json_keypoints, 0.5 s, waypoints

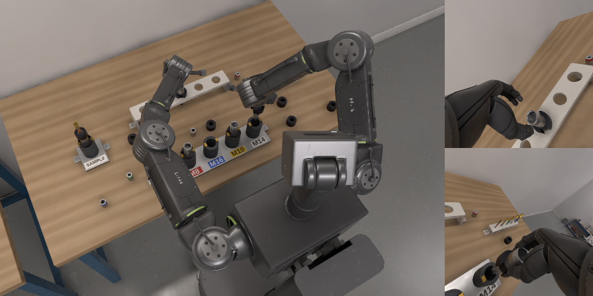R 459 -179 207, 0 0 -100, 38 -93 0, 19, tips 13 22 104, 21 54 106, 5 52 105, -8 36 47, -18 35 43. L 698 2 168, 0 0 -100, -97 26 0, 45, tips 13 -10 105, 20 -68 105, 5 -68 105, -9 -34 56, -18 -33 50. Base. Camera -85 323 1284, 38 -26 -89, -48 -87 5
{"right": {"points": [459.5, -178.5, 327.3, 451.8, -160.8, 207.2, 466.4, -196.6, 207.3], "thumb": [12.7, 21.9, 104.4], "index": [20.9, 54.4, 105.7], "middle": [5.4, 52.0, 105.4], "ring": [-8.2, 36.3, 46.8], "little": [-18.2, 34.7, 42.6]}, "left": {"points": [698.6, 2.7, 288.2, 666.9, 10.9, 168.2, 730.1, -6.1, 168.2], "thumb": [12.6, -10.0, 104.5], "index": [19.9, -68.2, 105.3], "middle": [5.2, -67.9, 105.2], "ring": [-8.7, -33.6, 55.6], "little": [-18.2, -32.8, 50.2]}, "base": [0.0, 0.0, 0.000]}

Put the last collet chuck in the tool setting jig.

{"right": {"points": [454.5, -177.2, 297.9, 451.3, -167.4, 177.8, 459.9, -189.4, 178.1], "thumb": [15.3, 47.9, 94.5], "index": [17.8, 38.4, 99.8], "middle": [4.7, 40.7, 99.7], "ring": [-8.3, 36.0, 47.0], "little": [-17.7, 34.0, 43.3]}, "left": {"points": [697.7, 3.2, 246.8, 673.6, 9.5, 126.7, 722.0, -3.7, 126.8], "thumb": [12.7, -17.6, 104.6], "index": [19.9, -59.3, 105.4], "middle": [5.2, -59.0, 105.2], "ring": [-8.7, -34.0, 55.2], "little": [-17.9, -32.9, 49.5]}}
